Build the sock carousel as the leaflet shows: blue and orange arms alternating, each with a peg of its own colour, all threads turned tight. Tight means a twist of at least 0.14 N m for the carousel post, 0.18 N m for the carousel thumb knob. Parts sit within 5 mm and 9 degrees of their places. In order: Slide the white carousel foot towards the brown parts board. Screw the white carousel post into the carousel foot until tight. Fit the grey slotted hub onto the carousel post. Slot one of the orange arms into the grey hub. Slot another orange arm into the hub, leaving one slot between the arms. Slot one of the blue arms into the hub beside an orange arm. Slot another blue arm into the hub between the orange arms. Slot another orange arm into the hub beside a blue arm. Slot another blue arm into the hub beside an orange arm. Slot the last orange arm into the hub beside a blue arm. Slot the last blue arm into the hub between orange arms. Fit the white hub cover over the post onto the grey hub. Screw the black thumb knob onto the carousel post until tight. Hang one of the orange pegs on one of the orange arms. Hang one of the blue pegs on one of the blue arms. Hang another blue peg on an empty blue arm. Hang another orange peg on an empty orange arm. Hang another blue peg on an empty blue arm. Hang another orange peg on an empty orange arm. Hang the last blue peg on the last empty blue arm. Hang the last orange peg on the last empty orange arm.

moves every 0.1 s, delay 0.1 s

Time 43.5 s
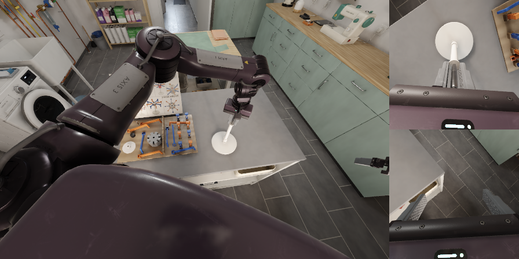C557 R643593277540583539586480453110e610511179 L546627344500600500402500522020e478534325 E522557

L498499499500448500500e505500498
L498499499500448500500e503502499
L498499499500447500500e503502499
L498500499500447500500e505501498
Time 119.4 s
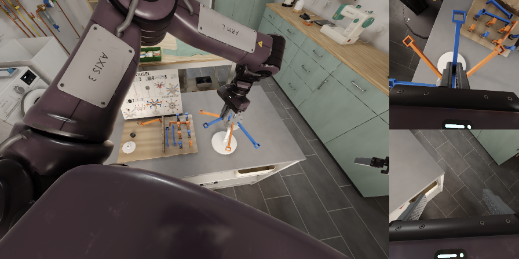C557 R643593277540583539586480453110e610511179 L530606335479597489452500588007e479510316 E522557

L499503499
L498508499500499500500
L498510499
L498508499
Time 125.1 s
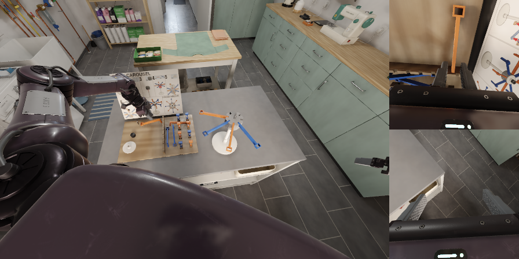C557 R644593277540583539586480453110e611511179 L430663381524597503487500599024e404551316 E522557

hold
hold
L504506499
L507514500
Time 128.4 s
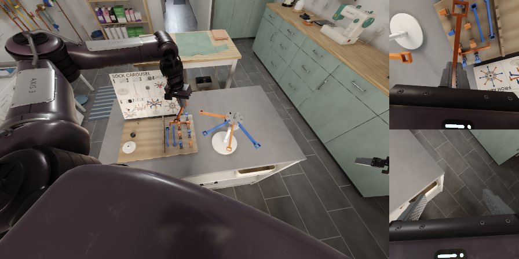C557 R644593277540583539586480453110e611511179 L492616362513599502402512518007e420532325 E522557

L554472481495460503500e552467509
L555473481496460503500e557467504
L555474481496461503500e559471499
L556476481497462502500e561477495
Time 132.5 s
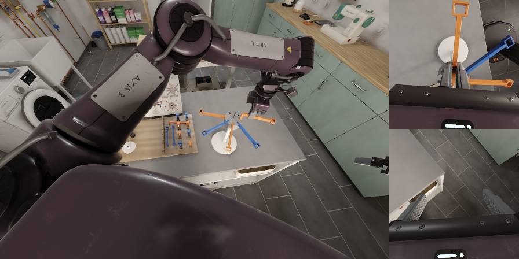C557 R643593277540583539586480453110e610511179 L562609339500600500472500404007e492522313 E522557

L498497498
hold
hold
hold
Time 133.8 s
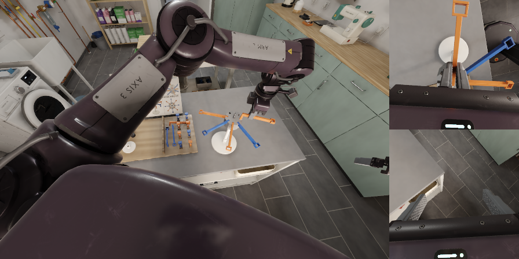C557 R643593277540583539586480453110e610511180 L562610340499600501473501404007e493523313 E522557

L497499499
L498496499
L498494499
L498495498
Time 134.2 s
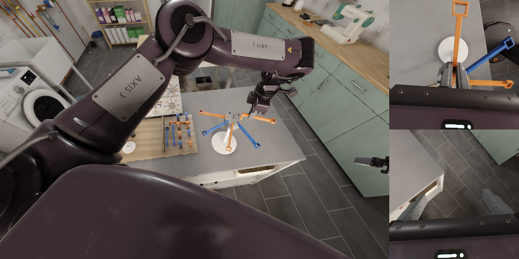C557 R643593277540583539586480453110e610511179 L562609339500600500473500404007e493522313 E522557

hold
hold
hold
hold
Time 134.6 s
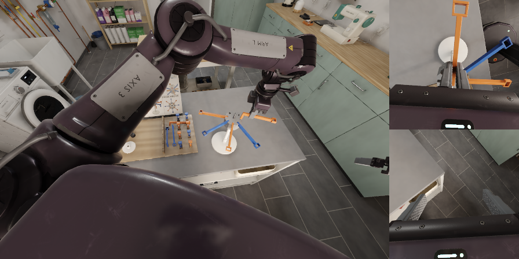C557 R643593277540583539586480453110e610511179 L562608339500600500473500404007e492522313 E522557

L498500500
L498502500
L498504499
L498505499
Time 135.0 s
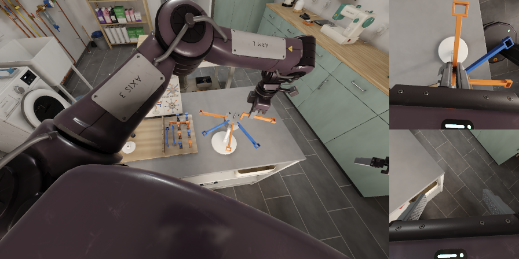C557 R643593277540583539586480453110e610511179 L562609339500600500473500404007e493522313 E522557

L498506499
L498505499
hold
hold
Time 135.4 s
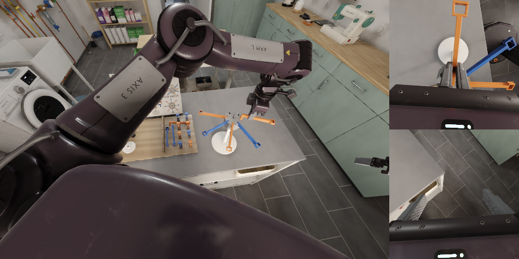C557 R643593277540583539586480453110e610511179 L562611339500600500473500404007e493523313 E522557

hold
hold
hold
L498498499
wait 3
L497503499
L497508499
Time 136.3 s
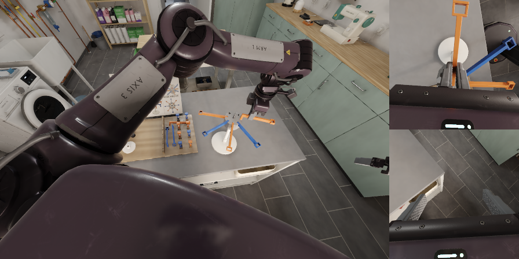C557 R643593277540583539586480453110e610511179 L562611339500600500473500404007e493523313 E522557

L497511499
L498512499
L498512499
L498511499
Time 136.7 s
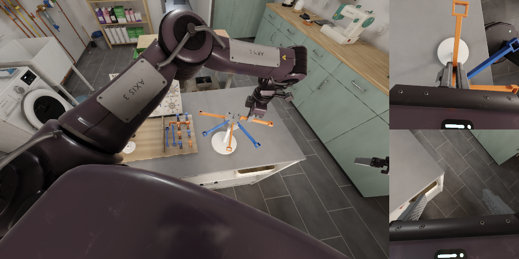C557 R643593277540583539586480453110e610511179 L562615339500600500473500404007e493526314 E522557

L498508499
L498506499
hold
hold
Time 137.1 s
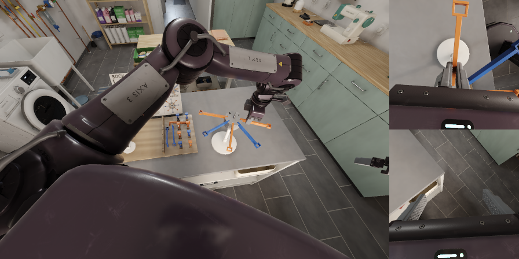C557 R643593277540583539586480453110e610511179 L562620339500600500473500404007e494528314 E522557

hold
L497500499500500500513
hold
hold
L498499499
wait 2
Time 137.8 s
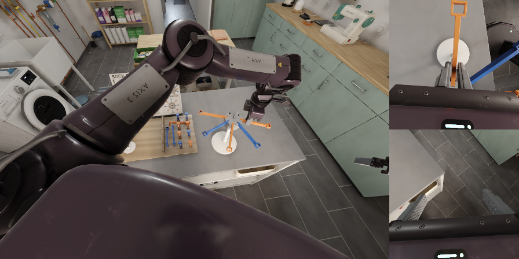C557 R643593277540583539586480453110e610511179 L562620339500600500473500404020e494529314 E522557

L496494499500501500504
L492485500500503500500
L482474503501505500500e485478504
L467463506502508500500
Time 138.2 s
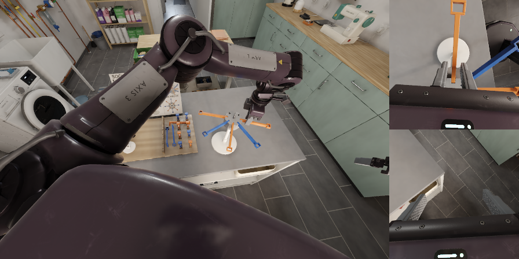C557 R643593277540583539586480453110e610511179 L561617340500600500471500404024e492527314 E522557

L453461510502511500500
L443469512502514501500
L439481514503516501500
L438492514504517502500e449482505
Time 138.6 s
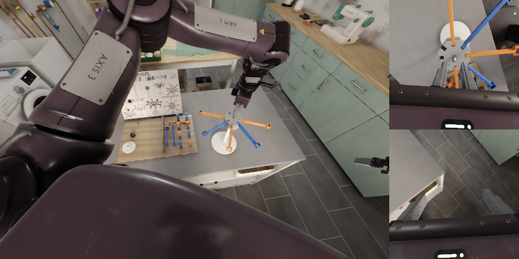C557 R643593277540583539586480453110e610511179 L543602344499600504456503410024e473512320 E522557

L437503514504518502500e452487502
L438512514503519503500
L440520514503520503500
L443527513504520503500e456516506
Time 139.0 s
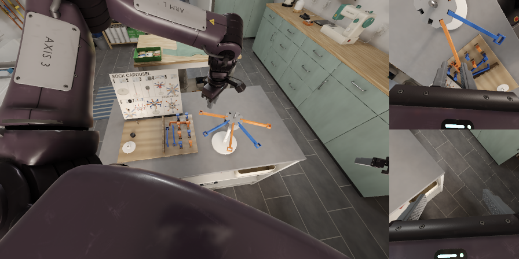C557 R643593277540583539586480453110e610511179 L516603351499600510433506426024e450506322 E522557

L445534512504519503500e456528508
L447540512504519504500e459535507
L452545512504519504500e463539505
L456548510504518504500e465545502
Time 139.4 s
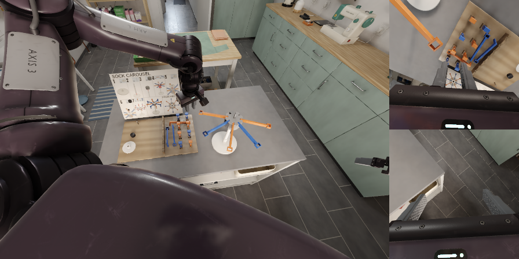C557 R643593277540583539586480453110e611511179 L492617357498599516413506450024e430517324 E522557

L459550509504517504500e468545498
L462553508503515504500e475543496
L468551507503512503500e484533496
Re502502501 L474545505502510502500e490527496
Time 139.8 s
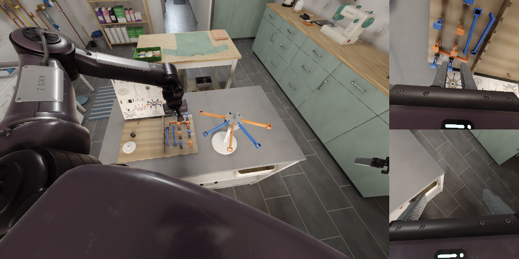C557 R644593277540583539586480453110e611511179 L472644362496598522403502476024e414540323 E522557

L482534504502507502500e493522498
L489523502501504501500e497515499
L495511500
L499503500
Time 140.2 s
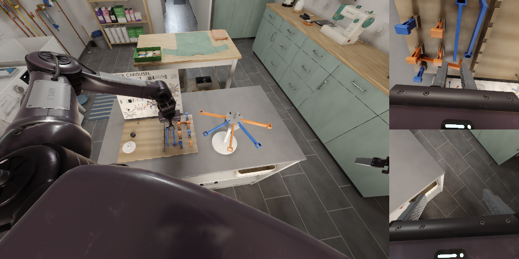C557 R644593277540583539586480453110e611511179 L466656363496597524401500485024e412546322 E522557

hold
hold
hold
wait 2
L501500499
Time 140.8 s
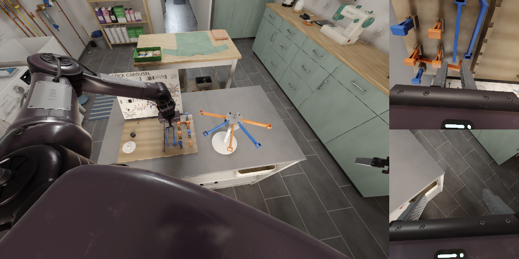C557 R644593277540583539586480453110e611511179 L465657364497597524401500485024e412546322 E522557

hold
hold
L499499499
hold
L499501499
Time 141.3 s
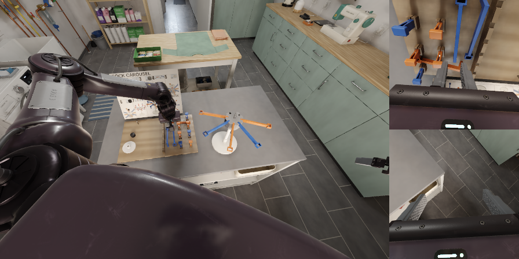C557 R644593277540583539586480453110e611511179 L466657364497597524401500485024e412546322 E522557

L498510499
L498521499
L498529500
L499531500
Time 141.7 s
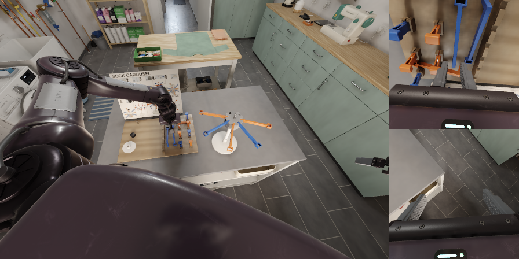C557 R644593277540583539586480453110e611511179 L465666364496597524401500485024e415550323 E522557

L499523499
L500513499501500500476
L499505499
L499501499
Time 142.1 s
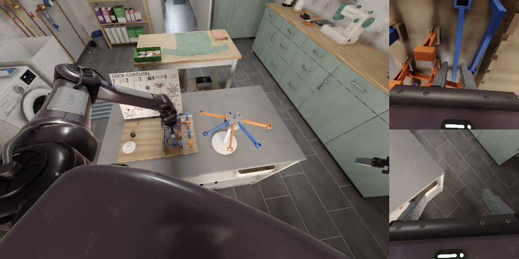C557 R644593277540583539586480453110e611511179 L466673364496597524401500485024e417554324 E522557

L499500499
hold
hold
hold
hold
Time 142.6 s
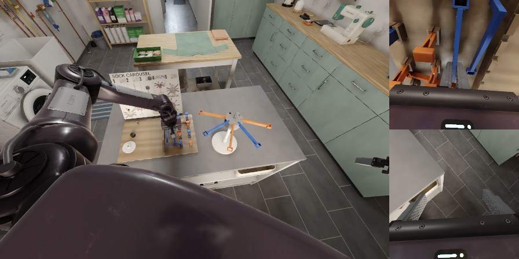C557 R644593277540583539586480453110e611511179 L465673364496597525401500485007e418554324 E522557

L499490499499502500500
L499477499499505501500
L500458499498513503500e491476498
L501444498497523505500
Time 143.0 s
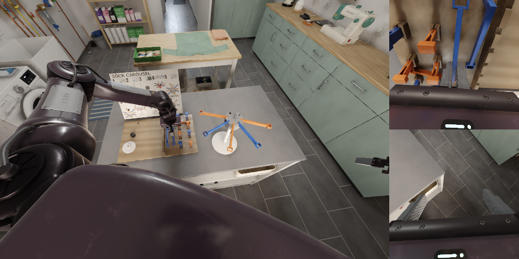C557 R644593277540583539586480453110e611511179 L465666363496597524400498492007e416552323 E522557

L503436498496531506500e487472494
L506435497495537508500e491474494
L510435498495541508500
L514436498495544508500
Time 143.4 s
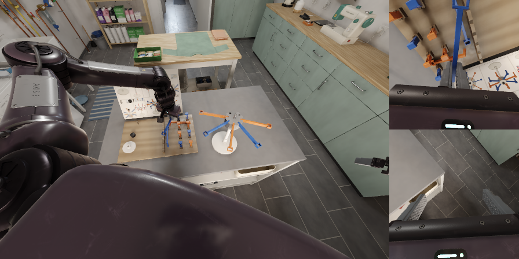C557 R644593277540583539586480453110e611511179 L469635363498598519413489548007e410536320 E522557

L519441497494546508500e512468502
L524448496494545507500e521468505
L532455496495544506500e528472507
L538464495496543505500e535473508
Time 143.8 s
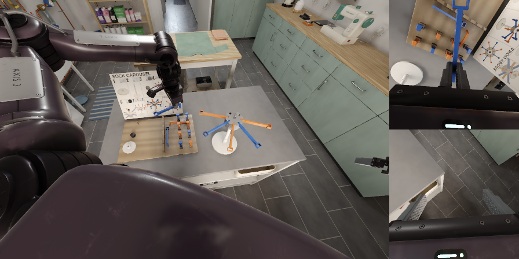C557 R644593277540583539586480453110e611511179 L477614362498599513458487590007e414526321 E522557

L545473495496542504500e542477509
L551482495495542503500e549482509
L557491494495544503500e556488508
L562496493496545502500e561492505
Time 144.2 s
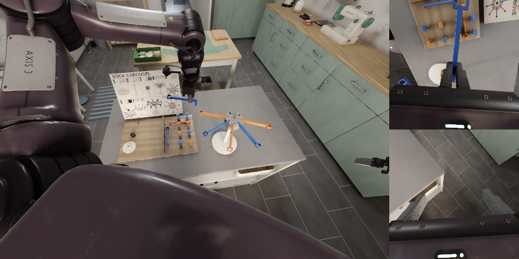C557 R644593277540583539586480453110e611511179 L502603360499600506531494595007e438514325 E522557

L564502493497543501500
L562505493497538500500
L555506493497531500500
L545504495498523499500
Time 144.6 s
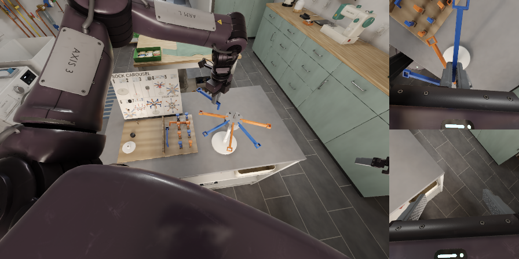C557 R643593277540583539586480453110e610511179 L527605357499600502575499566007e458514324 E522557

L531503496499514499500
L517501498500507499500
L506500499500503499500
hold
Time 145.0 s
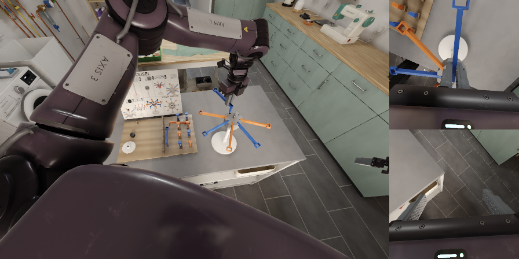C557 R643593277540583539586480453110e610511179 L539606356500600500586500550007e474516321 E522557

hold
hold
hold
hold
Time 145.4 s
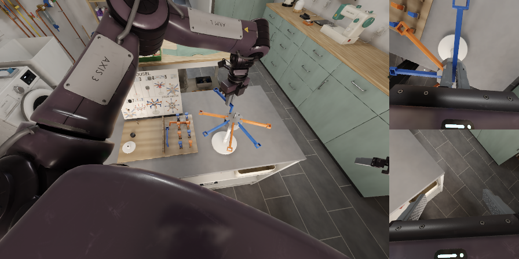C557 R643593277540583539586480453110e610511179 L540606356500600500586500550007e474516321 E522557

hold
L497500499
hold
L497499499
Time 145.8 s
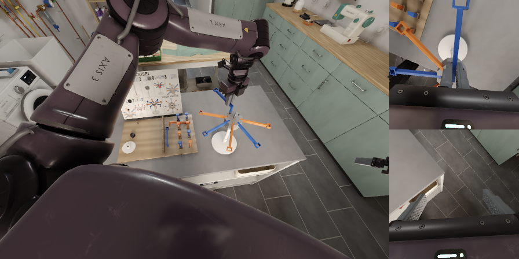C557 R643593277540583539586480453110e610511179 L539606356500600500586500550007e474516321 E522557

hold
hold
L498503498
L498506498
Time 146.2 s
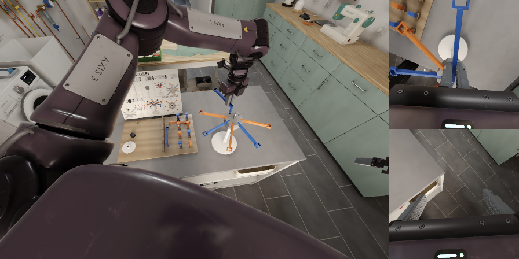C557 R643593277540583539586480453110e610511179 L539607356500600500586500550007e474516322 E522557

L498508498
L498509499
hold
L498501499
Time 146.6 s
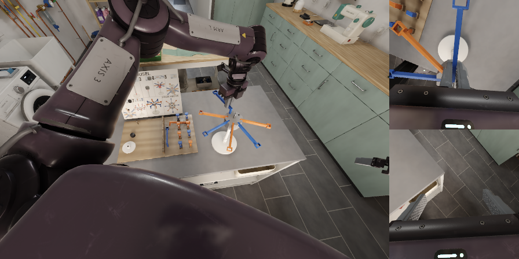C557 R643593277540583539586480453110e610511179 L539610356500600500586500550007e474518322 E522557

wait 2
L498503498
L498507498
L498511498
L498512499
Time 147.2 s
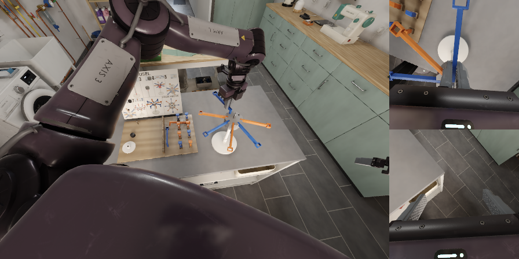C557 R643593277540583539586480453110e610511179 L539612356500600500586499551007e474519323 E522557

L498512499
L498512499
L498509499
L498505499
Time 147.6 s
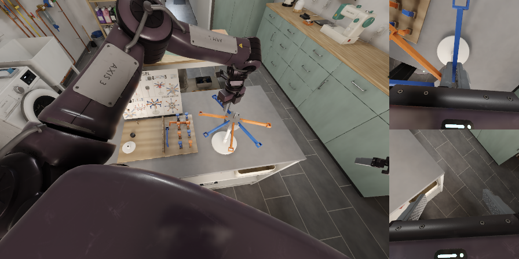C557 R643593277540583539586480453110e610511179 L539618355500600500586500550007e474522323 E522557

L498502499
hold
hold
L499499499500500500513
hold
